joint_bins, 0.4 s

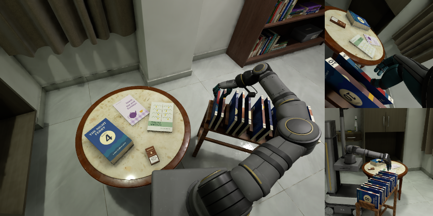R joints 67 76 73 65 -26 73 -85, 527 -164 634, 4 10 -99, 36 93 10, 18, tips 13 24 104, 20 55 105, 5 54 105. Torso joints 271. Base. Camera 14 154 1235, 60 -3 -80, -5 -100 0

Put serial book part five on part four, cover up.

127 136 122 128 126 121 122 60 128 128 128 128 128 128 128 128 128 128 128 128 128
